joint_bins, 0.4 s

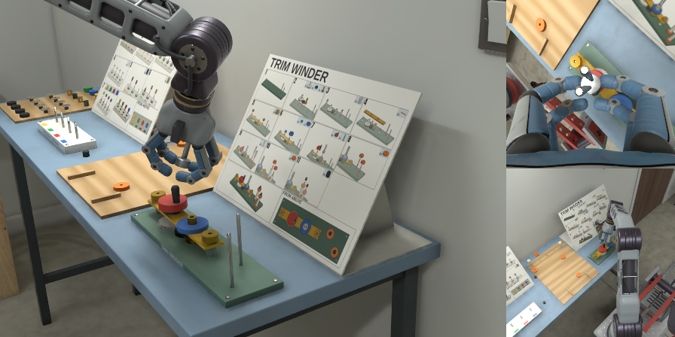R joints 132 37 80 16 83 1, -11 -460 933, 42 5 -91, -67 -66 -34, 20, tips 18 -17 131, 18 19 132, -18 12 129, -18 -12 129. Torso joints 300. Base. Camera -1006 -37 1335, 81 -47 -35, -51 -86 -4

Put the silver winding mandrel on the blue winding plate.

155 158 88 136 149 3 11 128 128 128 128 128 128 128 128 128 128 128 128 128 128 128 128
